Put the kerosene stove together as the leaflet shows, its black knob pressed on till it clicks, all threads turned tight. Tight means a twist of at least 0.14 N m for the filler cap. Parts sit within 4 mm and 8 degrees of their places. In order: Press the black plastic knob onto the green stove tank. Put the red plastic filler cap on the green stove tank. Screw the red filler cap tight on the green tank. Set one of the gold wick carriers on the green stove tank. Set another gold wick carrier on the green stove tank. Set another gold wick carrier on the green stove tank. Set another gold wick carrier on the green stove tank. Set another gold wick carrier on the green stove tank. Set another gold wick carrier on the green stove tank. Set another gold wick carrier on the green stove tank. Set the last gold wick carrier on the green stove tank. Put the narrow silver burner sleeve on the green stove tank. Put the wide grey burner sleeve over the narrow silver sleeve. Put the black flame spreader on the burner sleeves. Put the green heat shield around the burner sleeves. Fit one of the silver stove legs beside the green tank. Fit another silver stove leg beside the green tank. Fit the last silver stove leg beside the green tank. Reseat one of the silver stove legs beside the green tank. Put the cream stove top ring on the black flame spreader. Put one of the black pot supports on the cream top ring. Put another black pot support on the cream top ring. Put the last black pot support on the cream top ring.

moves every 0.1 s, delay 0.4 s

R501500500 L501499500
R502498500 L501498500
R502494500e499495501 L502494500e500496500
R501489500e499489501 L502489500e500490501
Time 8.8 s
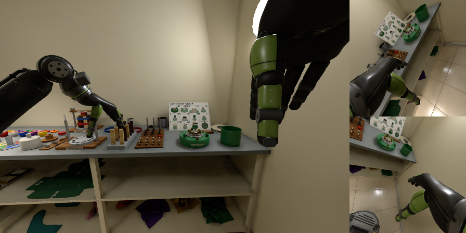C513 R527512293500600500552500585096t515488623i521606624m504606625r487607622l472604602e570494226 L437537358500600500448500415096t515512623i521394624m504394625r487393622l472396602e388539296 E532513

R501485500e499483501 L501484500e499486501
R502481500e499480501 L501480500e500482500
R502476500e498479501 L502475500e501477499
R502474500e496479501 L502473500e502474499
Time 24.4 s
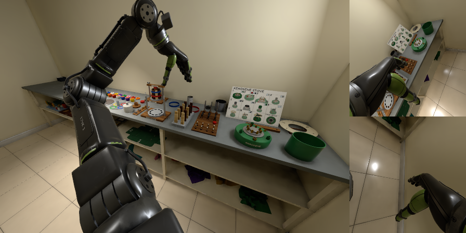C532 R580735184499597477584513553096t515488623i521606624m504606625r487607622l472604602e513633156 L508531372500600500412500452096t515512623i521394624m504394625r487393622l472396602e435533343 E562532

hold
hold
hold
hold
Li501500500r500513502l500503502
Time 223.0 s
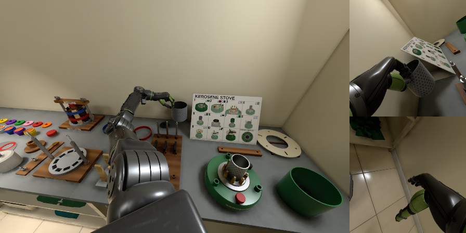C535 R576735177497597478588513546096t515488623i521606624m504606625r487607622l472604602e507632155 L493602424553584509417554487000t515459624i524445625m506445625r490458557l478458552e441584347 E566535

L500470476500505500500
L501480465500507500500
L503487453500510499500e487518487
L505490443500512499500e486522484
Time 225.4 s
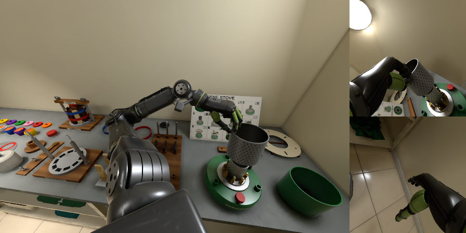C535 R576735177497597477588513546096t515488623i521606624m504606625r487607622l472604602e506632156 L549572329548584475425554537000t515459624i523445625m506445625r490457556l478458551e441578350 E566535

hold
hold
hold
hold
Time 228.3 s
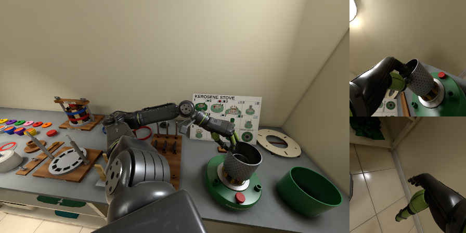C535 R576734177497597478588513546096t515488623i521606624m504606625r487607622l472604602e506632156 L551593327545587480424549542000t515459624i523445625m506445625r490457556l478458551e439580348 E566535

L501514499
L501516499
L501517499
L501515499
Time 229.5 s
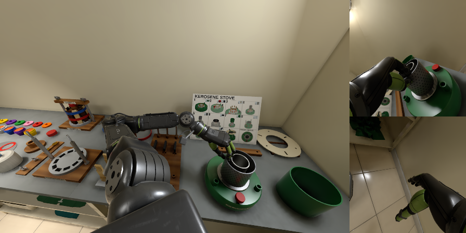C535 R576734177497597478588513546096t515488623i521606624m504606625r487607622l472604602e506632156 L551607327544587480423549541000t515459624i523445625m506445625r490457556l478458551e438581347 E566535

hold
hold
E491500
E468500
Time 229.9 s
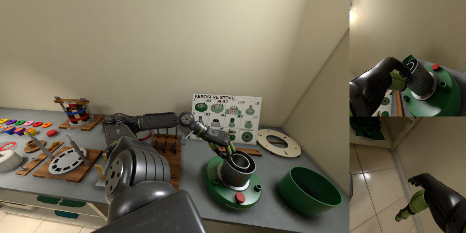C535 R576734177497597478588513546096t515488623i521606624m504606625r487607622l472604602e506632156 L551607327544587480423549541000t515459624i523445625m507445624r490457556l478458551e438581347 E566535

E436500
E409500
L501500499 E398500
E407500
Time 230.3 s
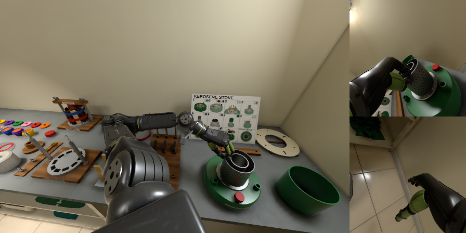C535 R576734178498597477588513546096t515488623i521606624m504606625r487607622l472604602e507632156 L550607328545587480423549541000t515459624i523445625m507445624r490457556l478458551e437581346 E566535

E435500
hold
hold
hold
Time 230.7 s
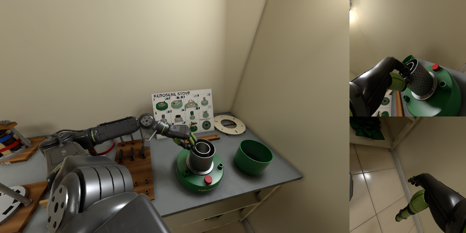C535 R591734211506597478564513576096t515488623i521606624m504606625r487607622l472604602e535632165 L510607340549587498413549509000t515459624i523445625m507445624r490457556l478458551e398581315 E544535

hold
hold
hold
L501499500t501484494i499508497m498510496
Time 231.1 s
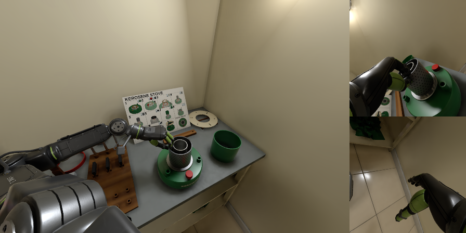C535 R593734227510597480550513586096t515488623i521606624m504606625r487607622l472604602e545632172 L491607341548587507413549494000t515459624i523445625m507445624r490457556l478458551e386581297 E534535

Lt500493498i500504499m499504498
Lt500501500i500499500m501500500
L501498500t500502500i500498500m501498500
Lt500504500i499496500m501497500
L500496500m500497499
L500487500i500499500
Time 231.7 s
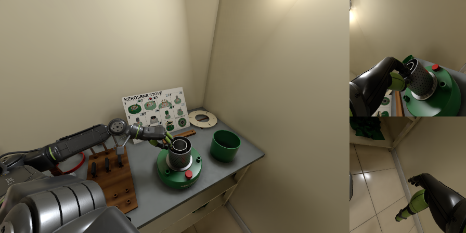C535 R593734228510597480550513586096t515488623i521606624m504606625r487607622l472604602e545632172 L491607341548587507413549494000t515460624i523445625m506445624r490457556l478458551e385581297 E534535

L501478499t500502500r500501502l500501501e499494502
L501476499t500502500i501500500m499499501r500500503
L501481500t500502500r500501504l501502505
L501489500t500502500i500499500m499499501r500501503l501501504
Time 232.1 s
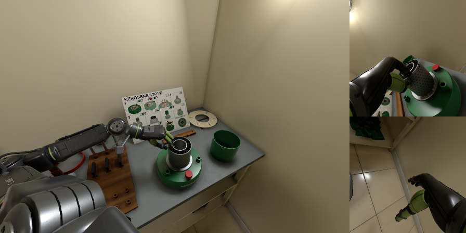C535 R593734227510597480550513586096t515488623i521606624m504606625r487607622l472604602e545632172 L491605341548587507413549494008t515464624i523440625m507441624r490457556l478458551e385582296 E534535

L502496500i500499500r500502506
Ll500500502
Lr500502503
L501497500t500507500i500493500m500493500r500500502l500500502
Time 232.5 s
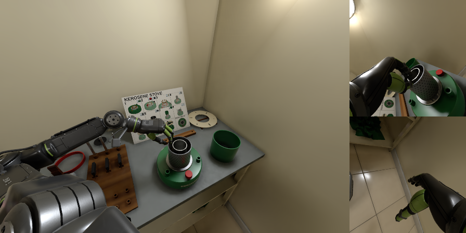C535 R593735227510597480550513586096t515488623i521606624m504606625r487607622l472604602e545632172 L491597341548587507413549494011t515466624i523441625m507440625r490458559l478460554e385580297 E534535

L501487500t500513500i500487500m500487500r500500502
L501476500l501500502
L501474499
L501477499
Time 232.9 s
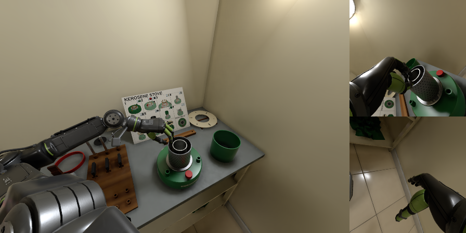C535 R593735227510597480550513586096t515488623i521606624m504606625r487607622l472604602e545632172 L491596341548587507413549494013t515467624i523439625m506439625r490460564l478461557e385580298 E534535

L501487500l500500501
hold
L501499500
hold
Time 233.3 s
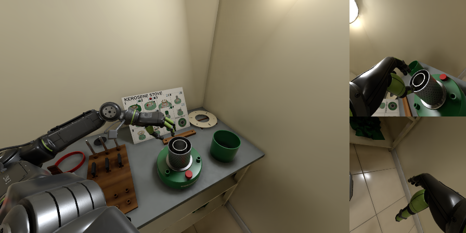C535 R593735227510597480550513586096t515488623i521606624m504606625r487607622l472604602e545632172 L491587341548587507413549494037t515479624i523427625m506427625r490460566l479461559e386578300 E534535

B499500500
B492501500
B480502500
B466504500
B456505501
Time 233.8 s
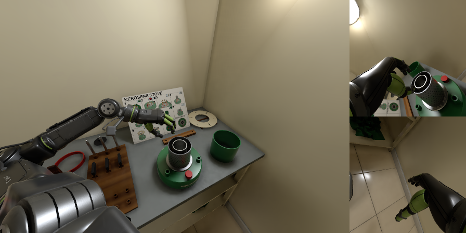C535 R593735227510597480550513586096t515488623i521606624m504606625r487607622l472604602e545632172 L491585341548587507413549494038t515480624i523427625m506427625r490460566l478461559e386578301 E534535

B449505501
B450505501
B456505500
B466504500
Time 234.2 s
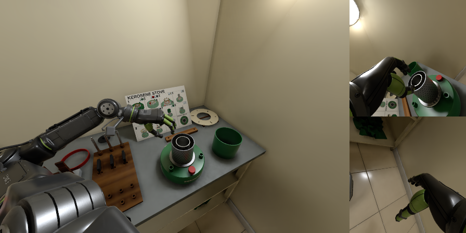C536 R592735226509597479550513586096t515488623i521606624m504606625r487607622l472604602e545632172 L490585340548587506413548494038t515480624i523427625m506427625r490460566l478461559e386578300 E534535

B480502500
hold
hold
hold
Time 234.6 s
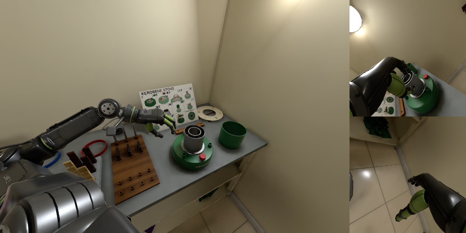C535 R594734228510597480550512586096t515488623i521606624m504606625r487607622l472604602e548632175 L491585341549587507413549494038t515480624i523427625m506427625r490460566l478461559e389578304 E534535

hold
hold
hold
hold
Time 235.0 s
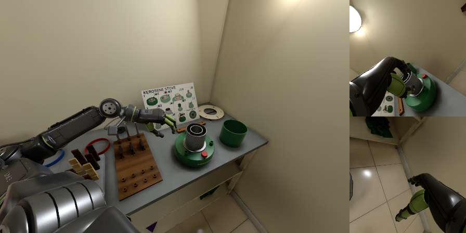C535 R593735228510597479550513586096t515488623i521606624m504606625r487607622l472604602e546633172 L491585341548587507413549494038t515480624i523427625m506427625r490460566l478461559e386577301 E534535

hold
hold
L487503505501493500500
L470507509501486499500
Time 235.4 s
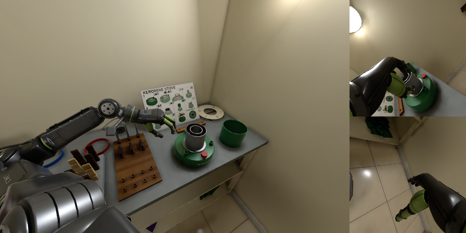C535 R593735228510597480550513586096t515488623i521606624m504606625r487607622l472604602e546632172 L491585341548587507413549494038t515480624i523427625m506427625r490460566l478461559e387578301 E534535

L456509513501480498500e495533454
L448510517502476498500e497530448
L445509522502474499500e500524452
L445507526501473499500e502516461
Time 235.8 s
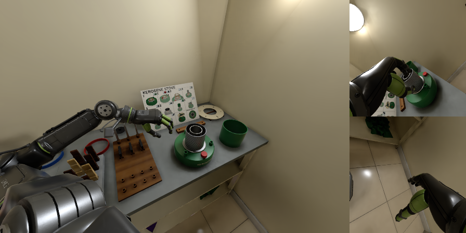C535 R593735227510597480550513586096t515488623i521606624m504606625r487607622l472604602e545632172 L488586341548587509413549491038t515480624i523427625m506427625r490460566l478461559e385580298 E534535

L444505530500472500500e501508471
L446502532499472500500e504510484
L448500535499473499500e506511497
L449498538498473498500e503505505
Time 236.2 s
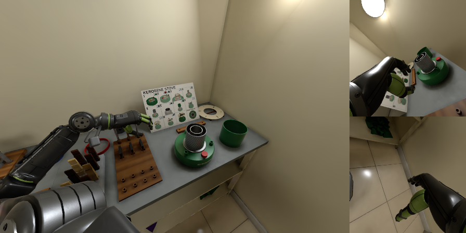C535 R593735228510597480550513586096t515488623i521606624m504606625r487607622l472604602e546632172 L467590350545585528423552464038t515480624i523427625m506427625r490460566l478461559e385594277 E534535

L450496540498473498500e499497511
L452495542499473498500
L453496543499473498500
L455496543499472497500
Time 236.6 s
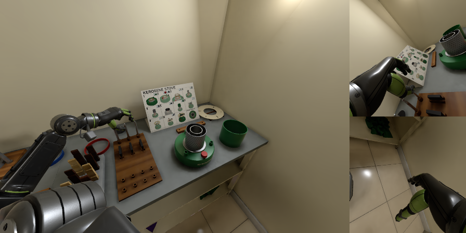C535 R593735228510597480550513586096t515488623i521606624m504606625r487607622l472604602e546632173 L442591365531585543445553435038t515480624i523427625m506427625r490460566l478461559e386598269 E534535

L458498542500472497500
L460501540501472497500
L463504537501471498500
L467508533501471498500
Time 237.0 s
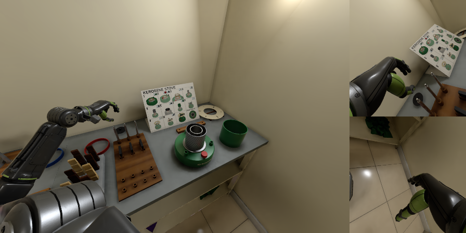C535 R593735228510597480550513586096t515488623i521606624m504606625r487607622l472604602e546632172 L416590385514585550482552417038t515480624i523427625m506427625r490460566l478461559e386597275 E534535

L472513529501472499500
L476517525500472499500e507493528
L482520520499472498500
L487523516498473498500
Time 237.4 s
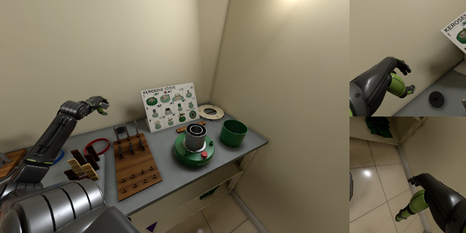C535 R593735227510597480550513586096t515488623i521606624m504606625r487607622l472604602e546632172 L399592400498585552516552416038t515480624i523427625m506427625r490460566l478461559e388596287 E534535

L494526512496473497500
L500528508494474495500
L505527504493476493500
L509526502492479491500
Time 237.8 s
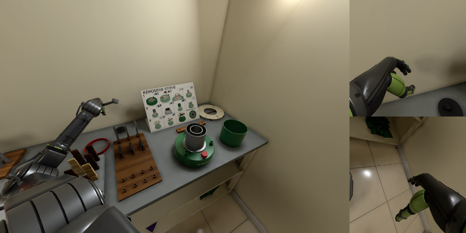C535 R593734227510597480550513586096t515488623i521606624m504606625r487607622l472604602e546632172 L386601411478586546554550432038t515480624i523427625m506427625r490460566l478461559e391593298 E534535

L515527501491480488500
L521527502490481486500
L524523502490484486500
L524518502492488486500
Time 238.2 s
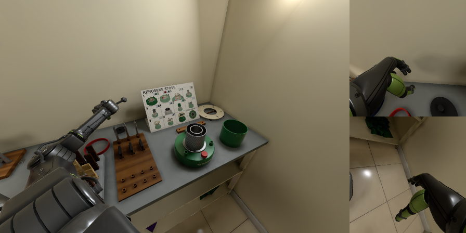C535 R593734227510597480550513586096t515488623i521606624m504606625r487607622l472604602e546632172 L385614413472592528580538454038t515480624i523427625m506427625r490460566l478461559e398588312 E534535

L521515501493490487500
L517513500494492490500
L512513500497495493500
L507512500499497496500
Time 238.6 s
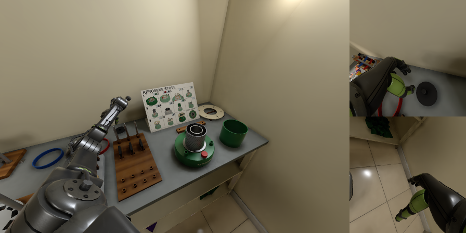C535 R593734227510597480550513586096t515488623i521606624m504606625r487607622l472604602e545632172 L393626413486599508595515474038t515480624i523427625m506427625r490460566l478461559e414592325 E534535

L503509499
L501504499500500500500
hold
hold
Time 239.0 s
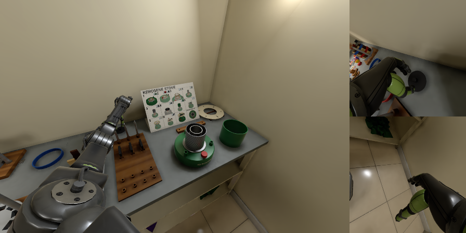C535 R593734227510597480550513586096t515488623i521606624m504606625r487607622l472604602e545632172 L400633413500600500599500484038t515480624i523427625m506427625r490460566l478461559e424591332 E534535

hold
hold
L500498499
L499497499
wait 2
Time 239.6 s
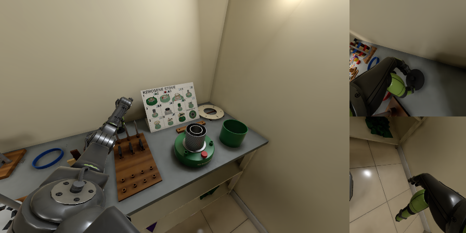C535 R593734227510597480550513586096t515488623i521606624m504606625r487607622l472604602e545632172 L400635413500600500599500485038t515480624i523427625m506427625r490460566l478461559e425591332 E534535

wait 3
L500503500t500496500i500504500m500504500
L500507502
L501509502
L501509500t501496500m500502500r500500499
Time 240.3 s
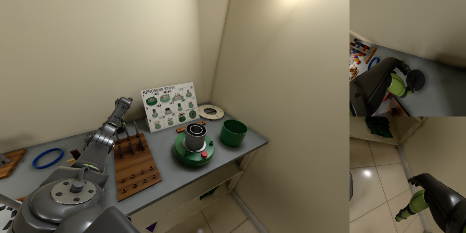C535 R593734227510597480550513586096t515488623i521606624m504606625r487607622l472604602e545632172 L400634413500600500599500485038t515480624i523427625m506427625r490460566l478461559e425591332 E534535

L500505499t500499500i500501500m500501500r500500499
Lt501494499i500503500m500504499l501500499
Lt500501500i500499500m500499500l501500500
Lt500494499i500503499m500503499r500500499l500500499
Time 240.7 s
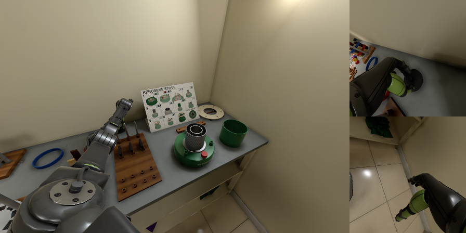C535 R593734227510597480550513586096t515488623i521606624m504606625r487607622l472604602e545632172 L400638414500600500599500485031t515476624i523431625m506431625r490460566l478461559e427591333 E534535

Lt499499501i500504500m500504501r500500501l500500501
Li500503501m500504501r500500501
Lt500499501i500502501m500504501
Lt500496500i500504500m500505500
Li500506500m500506500
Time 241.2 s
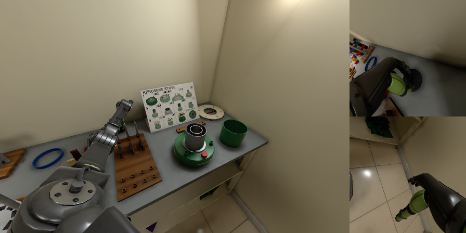C535 R593734227510597480550513586096t515488623i521606624m504606625r487607622l472604602e545632172 L400639414500600500599500484026t515473624i523432625m506432625r490460565l479461559e427591333 E534535

Lt500496500i500505500m500506500
Lt500496500i500505500m500506500
Lt500501500i500506500m500500499
Li500506500
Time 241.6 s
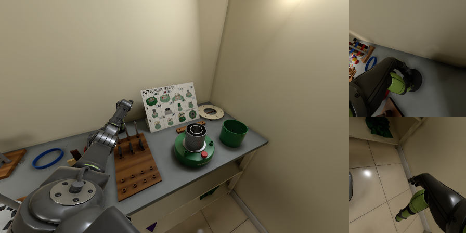C535 R593734227510597480550513586096t515488623i521606624m504606625r487607622l472604602e545632172 L400639414500600500599500485019t515470624i523435626m506437626r490460566l479461560e427591333 E534535

Lt500494498i500502499m500504498
Lt501487497i499502498m500507498r500500497l500500498
Lt501488497l501500497
Lt501489497i499503499r500500497
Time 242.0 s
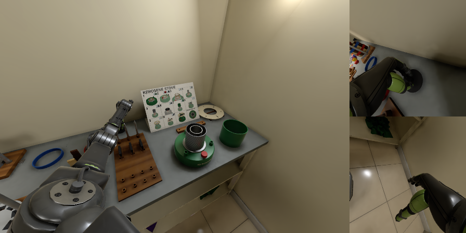C535 R593734227510597480550513586096t515488623i521606624m504606625r487607622l472604602e545632172 L400639414500600500599500485011t515468625i524442626m506443626r490460566l479461560e427591333 E534535

Lt501489497m499507498r500500497l501499497
Li499504498m499507497r500500497
Lr500500497l500500498
Lr500500497l500500498
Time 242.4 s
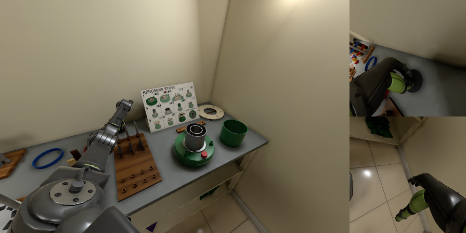C535 R593734227510597480550513586096t515488623i521606624m504606625r487607622l472604602e545632172 L400639414500600500599500485009t515467624i524443625m507443626r490460564l479461558e427591333 E534535

L501497499
L502487499500501501500r500499497l500499498
L504475498501503501500
L510466495502508502500
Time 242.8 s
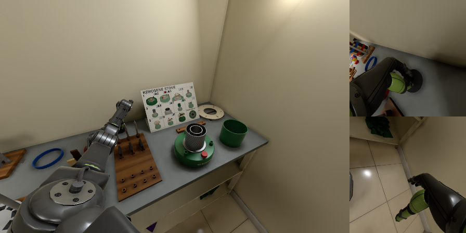C535 R593734227510597480550513586096t515488623i521606624m504606625r487607622l472604602e545632172 L400639414500600500599500485008t515467624i523443625m506444626r490460561l479460555e427591333 E534535

L518461491502514503500r499499499l500499498
L525452489503520504500t500487496i499505499m500507497
L531446487504524504500t500486495m500508496r500499499
L533443486505526505500t500485495i499506498r500499499
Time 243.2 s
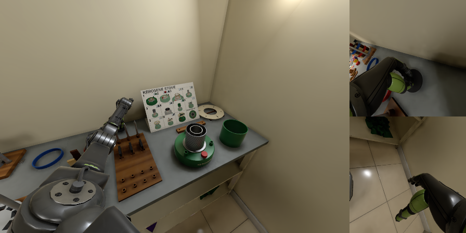C535 R593734227510597480550513586096t515488623i521606624m504606625r487607622l472604602e545632171 L400634414499600500598501483008t516467624i523443625m506444626r490459558l479459553e425591332 E534535

L534442486505526505500m500509496e481486493
L536442486504526505500e485483497
L537444486504527504500r500499500
L538451485504528503500
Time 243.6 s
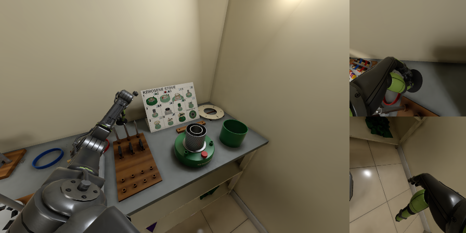C535 R593734227510597480550513586096t515488623i521606624m504606625r487607622l472604602e546632172 L411615410494600506590508456008t516466624i523443625m506444626r490458556l478458551e416592326 E534535

L540455485504528503500
L543462484503528503500
L545468483503528502500
L547475483502528501500
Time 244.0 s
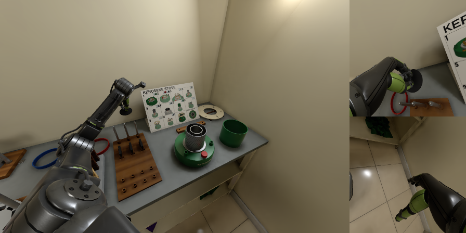C535 R593734227510597480550513586096t515488623i521606624m504606625r487607622l472604602e545632172 L426591404491598515565518426008t516466624i524444625m507443626r490457556l478458551e409586324 E534535

L548482483501528501500
L551488482501528500500
L553494481501528499500
L556499480499528499500t500486496m499510495
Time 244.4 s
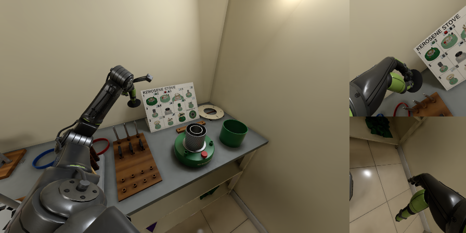C535 R593734227510597480550513586096t515488623i521606624m504606625r487607622l472604602e545632172 L445575397494597523528524407008t516466624i524444625m507443626r490457556l478458551e409583326 E534535

L559503480498528500500
L561507480497526501500
L563510479495525502500
L562514479494522504500i499504499
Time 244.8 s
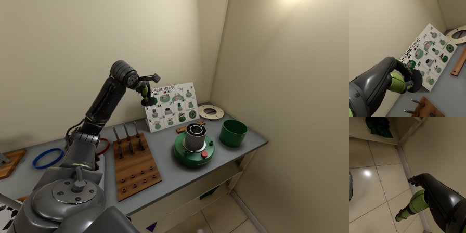C535 R593734227510597480550513586096t515488623i521606624m504606625r487607622l472604602e545632172 L467570390503597525488525404008t516466624i524444625m507443626r490457556l478458551e415584330 E534535

L559517480493519505500
L554519482493516505500
L547518484493512505500
L538516486494509504500
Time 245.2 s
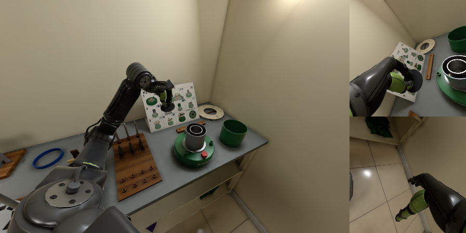C535 R593734227510597480550513586096t515488623i521606624m504606625r487607622l472604602e545632172 L493574380510598517450520415008t516466625i524444625m507444626r490457556l478458551e428587335 E534535

L530514489496508503500
L521514492497506502500
L514515494498504501500
L506516497
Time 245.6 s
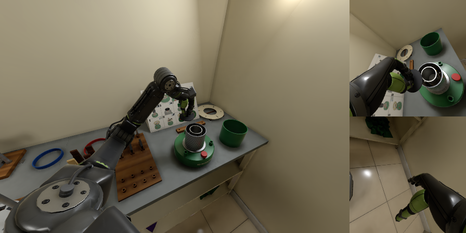C535 R592735227510597480550513586096t515488623i521606624m504606625r487607622l472604602e545632172 L514582373505600506431508428008t516466624i524443625m507443626r490457556l478458551e445588339 E534535

L501515499
L499510499t499486495m499511494
L499504499
hold
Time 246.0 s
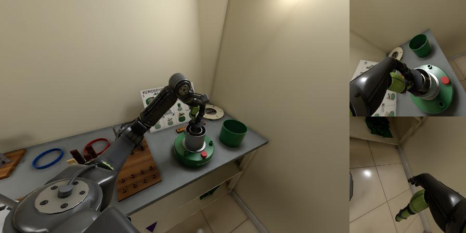C535 R592735227510597480550513586096t515488623i521606624m504606625r487607622l472604602e545632172 L526589368500600499424500435008t516466624i524443625m507443626r490457556l478458551e452590339 E534535

L500499499
hold
hold
hold
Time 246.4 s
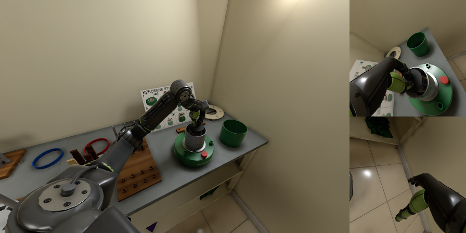C535 R593735227510597480550513586096t515488623i521606624m504606625r487607622l472604602e545632172 L527595368500600499423500436008t516466624i524443625m507444626r490457556l478458551e451593338 E534535

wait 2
L500501500502500501500
L500504502504500502500
L500507502
L500509500502500500500
L500507500
hold
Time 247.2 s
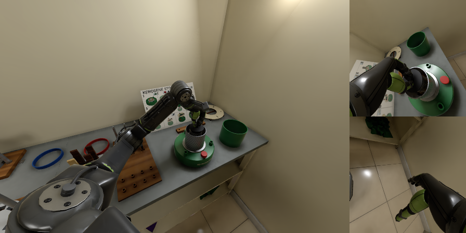C535 R593735227510597480550513586096t515488623i521606624m504606625r487607622l472604602e545632172 L527596368499600501423500436008t516466624i524443625m507444626r490457556l478458551e451593338 E534535

L500499499
hold
hold
Lt500493498i500502499m499506497
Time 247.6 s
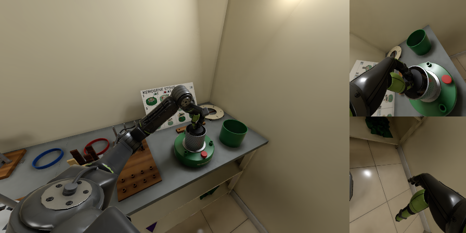C535 R593735227510597480550513586096t515488623i521606624m504606625r487607622l472604602e545632172 L527599369499600503423501436008t516466624i524444625m507444626r490457556l478458551e450595337 E534535

Lt501500500i500501500m500501500
L499498499t500502500i500498500m500498500
L499497499t500504500i500495500m500496500
Lt499509499i501488499m500487499r500501502l500501501
L500495499t499508500i500489500r500500504l501502505
L500488499t499503500i499494500m499493500r500501504l500501504
